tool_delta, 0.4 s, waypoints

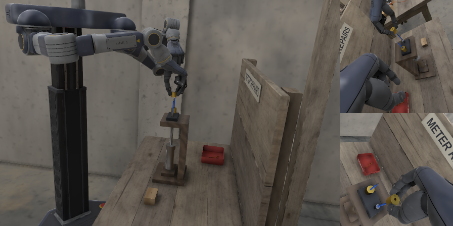R 32 256 1094, 0 100 0, 90 0 44, 14, tips 16 32 124, 23 61 125, 7 61 125, -10 43 56, -22 42 51. L 18 209 1353, 0 100 0, -21 0 98, 6, tips 15 -32 124, 15 -61 125, 6 -44 74, -9 -40 66, -22 -39 59. Base. Camera 642, 2 30 95, 100 -6 0

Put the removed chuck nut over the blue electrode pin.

R499500520499500501486t501516495i499493498m499490496r500500500l500500500 L500500500t500499500i500500500m500500500r500500500l500500500 B500500500
